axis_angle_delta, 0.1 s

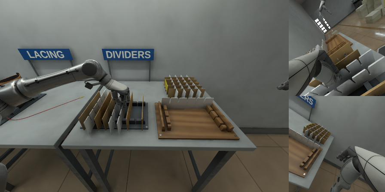R 503 -449 251, 0 0 -100, 100 0 0, 104, tips 9 -10 133, 25 112 135, 7 113 135, -11 113 131. L 569 196 80, 1 -5 -100, -14 99 -5, 0, tips 17 -43 134, 18 -55 135, 7 -47 76, -11 -43 68. Base. Head 9 33. Camera 142 13 438, 82 13 -55, 15 -99 0

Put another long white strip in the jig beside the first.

right position: 0.0 0.0 0.0; thumb: 0.0 0.0 0.0; index: 0.0 0.0 0.0
left position: 0.1 0.1 1.7; thumb: 0.6 -4.2 -2.4; index: 1.0 4.2 -2.9; middle: 0.0 0.0 -0.3; ring: 0.0 0.0 -0.2
base: 0.0 0.0 0.0
